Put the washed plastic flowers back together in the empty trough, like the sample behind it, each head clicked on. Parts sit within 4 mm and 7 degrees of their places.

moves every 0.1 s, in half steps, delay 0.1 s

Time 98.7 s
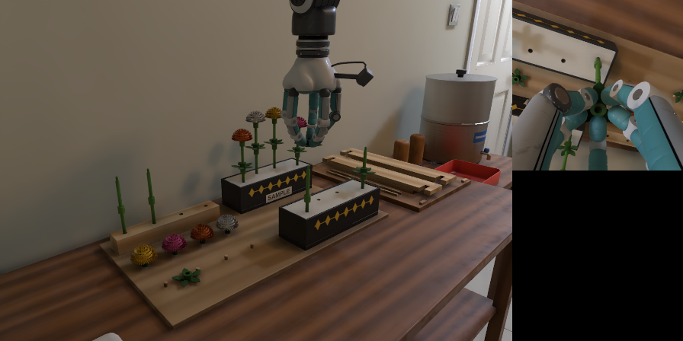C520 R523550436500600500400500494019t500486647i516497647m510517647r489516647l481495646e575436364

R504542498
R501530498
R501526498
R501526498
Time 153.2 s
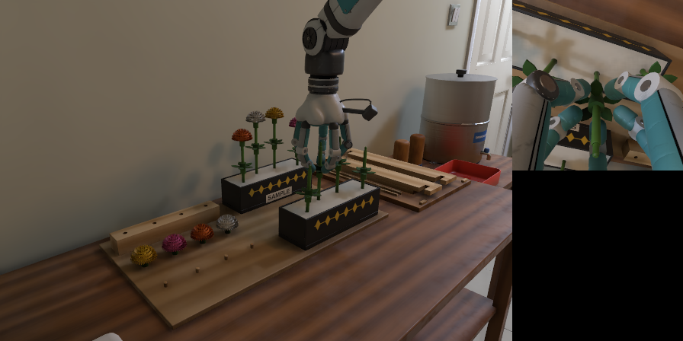C520 R530567450500600500400500495034t500475647i523493646m515520647r486520647l477493646e573446378

R501492498t500499500i501499500m501501500r499501500l499499500
R501468498t500495500i504498500m503504500r497504500l495498500
R501440498t500492500i508497500m505507500r495507500l492498500
R501424498t500493500i507498500r496506500l493498500
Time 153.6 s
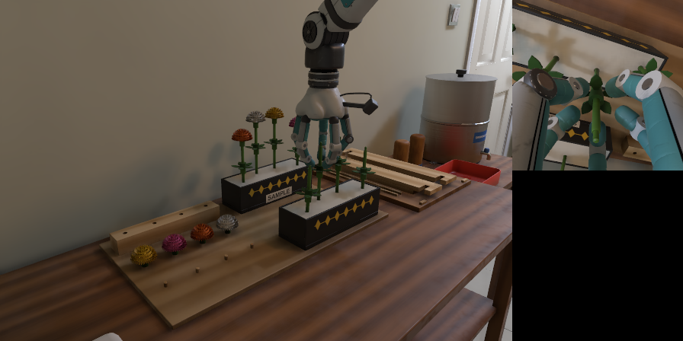C520 R530562450500600500400500495039t500472647i526491647m516522647r484522647l474491647e574445377

R500420497
R490434494
R475452489
R446482480
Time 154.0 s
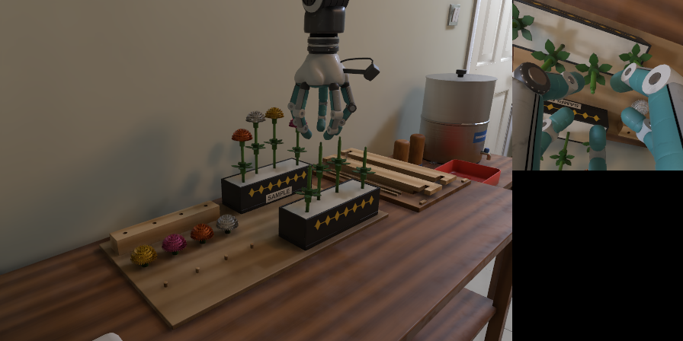C520 R528547449499600500400499495050t500467647i531490647m519527647r481527647l469490647e577440371

R421508470
R409526465
R409532465500500500500
R410538463
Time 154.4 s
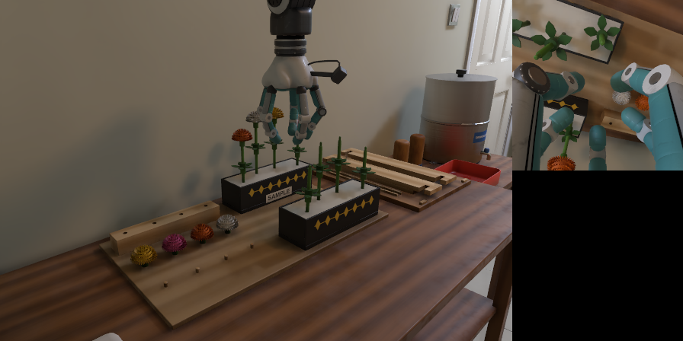C520 R511549443500600500400500495051t500467647i532490647m520527647r480527647l468490647e570442370

R412540465
R412542465
R412542465
R413544466
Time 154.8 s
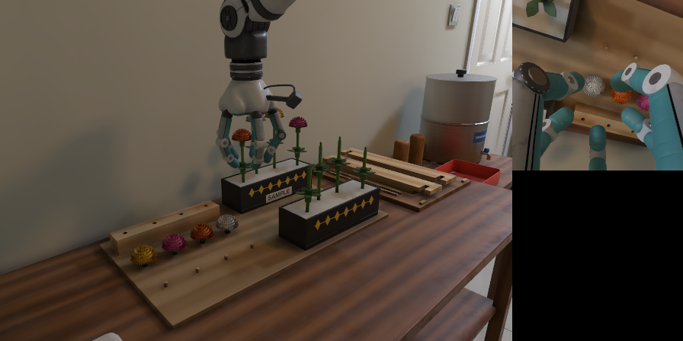C520 R491559435501600500400501495051t500467647i532490647m520527647r480527647l468490647e558450371

R415544467
R415546467
R413546466
R413546466
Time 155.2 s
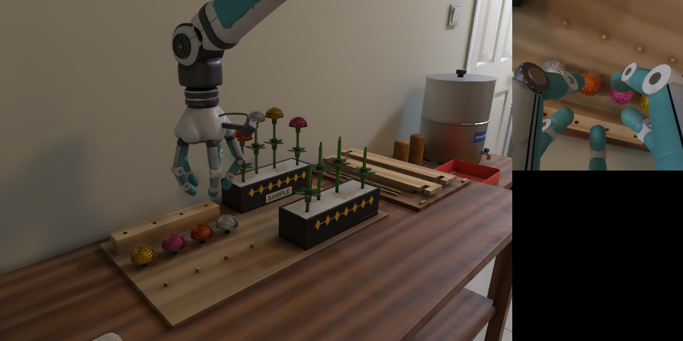C520 R471569427501600500400501495051t500467647i532490647m520527647r480527647l468490647e546462371

R415546467
R417546469
R419546468
R433538474
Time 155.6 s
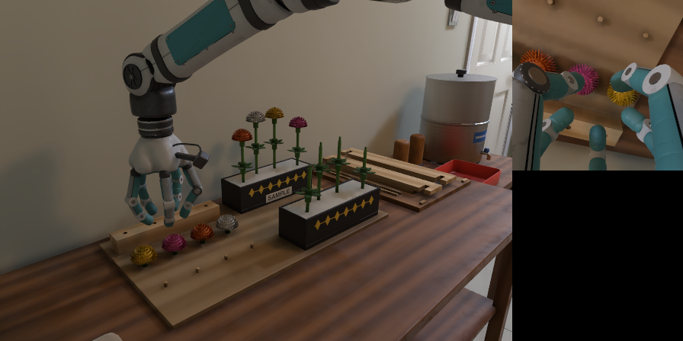C520 R451580419501600500400501495051t500467647i532490647m520527647r480527647l468490647e534479369

R452526480
R477512491
hold
hold
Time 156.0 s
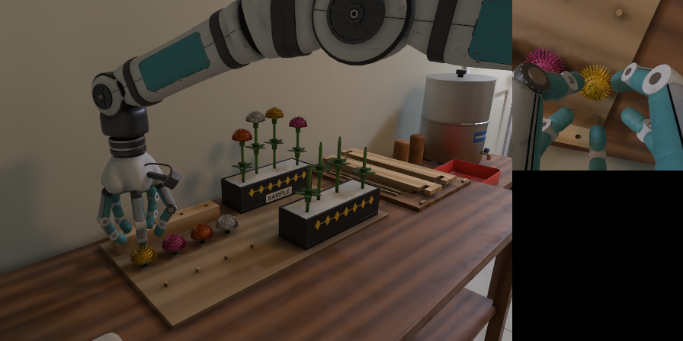C520 R442586415500600500400500495051t500467647i532490647m520527647r480527647l468490647e528495368

hold
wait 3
R504496501
hold
hold
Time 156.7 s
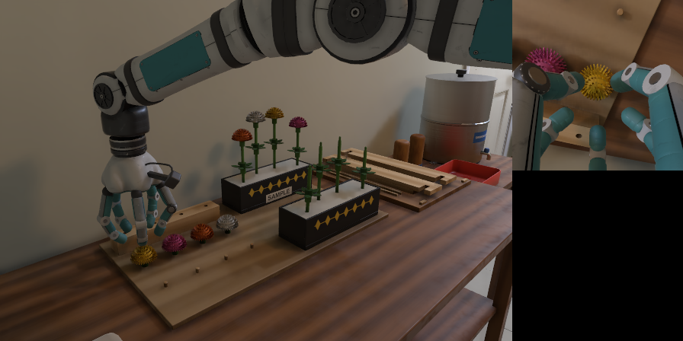C520 R442585416500600500400500495051t500467647i532490647m520527647r480527647l468490647e528495368

hold
R504522501
R504544501
R504548501
